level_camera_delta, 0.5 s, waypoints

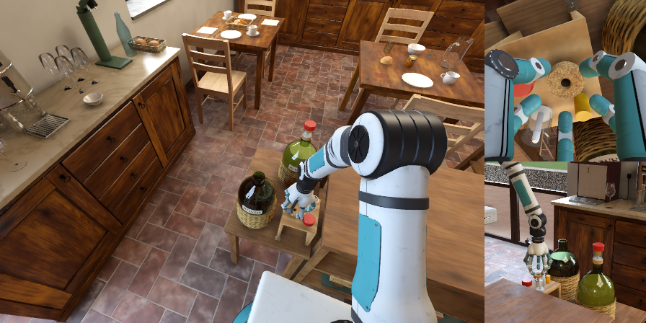R 229 832 441, 0 100 0, 1 0 100, 59, tips 0 -38 146, 35 -11 146, 22 30 146, -22 30 146, -35 -11 146. Camera 1041, 0 77 64, 100 0 0

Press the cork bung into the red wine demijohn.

R499517501500500500494t500505500i496501500m497496500r503496500l504501500
